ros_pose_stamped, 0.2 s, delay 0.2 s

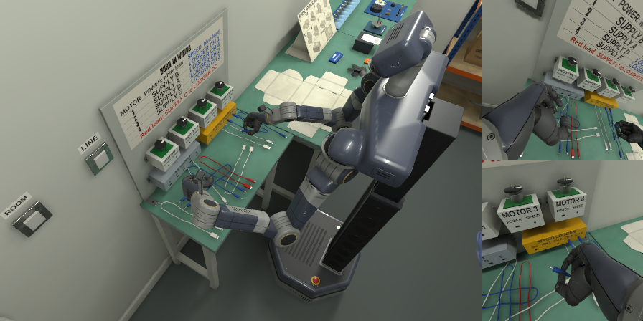R 504 5 161, 29 54 -79, 80 -59 -11, 0, tips 18 36 106, 19 56 108, 6 45 63, -10 44 56, -22 42 51. L 473 361 291, 9 -87 -48, -93 -25 26, 10, tips 17 -29 106, 18 -65 108, 6 -43 75, -10 -40 66, -21 -39 60. Base. Camera 69 819 1216, 28 -51 -81, -86 -51 2
right_pose: {position: {x: 0.5039, y: 0.0045, z: 0.1606}, orientation: {x: -0.854, y: -0.409, z: -0.260, w: 0.190}}
right_gripper: {position: 0.0000}
right_thumb: {thumb_x: 0.0184, thumb_y: 0.0356, thumb_z: 0.1056}
right_index: {index_x: 0.0186, index_y: 0.0557, index_z: 0.1078}
right_middle: {middle_x: 0.0064, middle_y: 0.0447, middle_z: 0.0625}
right_ring: {ring_x: -0.0102, ring_y: 0.0435, ring_z: 0.0555}
right_little: {little_x: -0.0223, little_y: 0.0423, little_z: 0.0505}
left_pose: {position: {x: 0.4729, y: 0.3613, z: 0.2915}, orientation: {x: 0.721, y: -0.471, z: 0.322, w: 0.392}}
left_gripper: {position: 0.0105}
left_thumb: {thumb_x: 0.0171, thumb_y: -0.0288, thumb_z: 0.1060}
left_index: {index_x: 0.0176, index_y: -0.0654, index_z: 0.1076}
left_middle: {middle_x: 0.0063, middle_y: -0.0432, middle_z: 0.0746}
left_ring: {ring_x: -0.0100, ring_y: -0.0402, ring_z: 0.0662}
left_little: {little_x: -0.0213, little_y: -0.0390, little_z: 0.0596}
base: {forward: 0.0000, left: 0.0000, turn_left: 0.000}

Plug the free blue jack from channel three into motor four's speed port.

right_pose: {position: {x: 0.5372, y: -0.0420, z: 0.1900}, orientation: {x: -0.921, y: -0.219, z: -0.266, w: 0.184}}
right_thumb: {thumb_x: 0.0191, thumb_y: 0.0409, thumb_z: 0.1028}
right_index: {index_x: 0.0196, index_y: 0.0499, index_z: 0.1042}
right_middle: {middle_x: 0.0064, middle_y: 0.0444, middle_z: 0.0632}
right_ring: {ring_x: -0.0103, ring_y: 0.0437, ring_z: 0.0552}
right_little: {little_x: -0.0219, little_y: 0.0424, little_z: 0.0507}
left_pose: {position: {x: 0.4729, y: 0.3615, z: 0.2914}, orientation: {x: 0.722, y: -0.471, z: 0.322, w: 0.393}}
left_gripper: {position: 0.0103}
left_thumb: {thumb_x: 0.0175, thumb_y: -0.0291, thumb_z: 0.1054}
left_index: {index_x: 0.0169, index_y: -0.0653, index_z: 0.1079}
left_middle: {middle_x: 0.0062, middle_y: -0.0431, middle_z: 0.0742}
left_ring: {ring_x: -0.0101, ring_y: -0.0406, ring_z: 0.0658}
left_little: {little_x: -0.0205, little_y: -0.0390, little_z: 0.0597}
base: {forward: -0.0002, left: -0.0001, turn_left: 0.000}
